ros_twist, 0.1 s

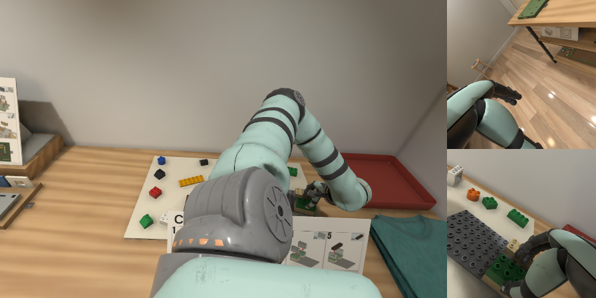R -238 -594 865, 23 -5 -97, -15 -99 1, 37, tips 14 15 104, 20 65 105, 5 64 105. L 305 152 922, -5 0 -100, -100 0 5, 81, tips 13 10 103, 18 -89 104, 3 -89 105. Base. Head -84 38. Camera 32 -88 1446, 4 -78 -62, -99 -11 6

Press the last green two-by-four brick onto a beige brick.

right_twist: {linear: {x: 0.021, y: -0.179, z: 0.093}, angular: {x: 0.06, y: 0.22, z: -0.05}}
right_gripper: {position: 0.043}
right_thumb: {thumb_x: 0.000, thumb_y: 0.000, thumb_z: 0.000}
right_index: {index_x: 0.000, index_y: 0.011, index_z: 0.001}
right_middle: {middle_x: 0.000, middle_y: 0.000, middle_z: 0.000}
left_twist: {linear: {x: 0.000, y: 0.000, z: 0.000}, angular: {x: 0.00, y: 0.00, z: 0.00}}
left_gripper: {position: 0.081}
left_thumb: {thumb_x: 0.000, thumb_y: 0.000, thumb_z: 0.000}
left_index: {index_x: 0.000, index_y: 0.000, index_z: 0.000}
left_middle: {middle_x: 0.000, middle_y: 0.000, middle_z: 0.000}
cmd_vel: {linear: {x: 0.000, y: 0.000}, angular: {z: 0.00}}
head: {pan: 0.00, tilt: 0.00}
